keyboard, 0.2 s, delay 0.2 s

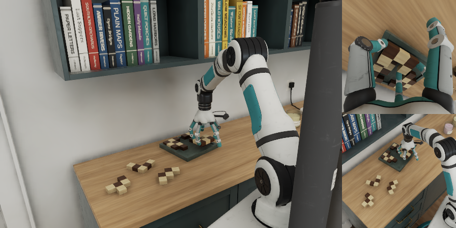R 141 506 1121, 0 100 0, -95 0 -32, 88, tips 0 -52 147, 89 -30 145, 32 44 147, -29 40 146, -100 -33 140. Base. Camera 564, -1 32 95, 100 4 0

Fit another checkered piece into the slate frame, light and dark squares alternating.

> x15
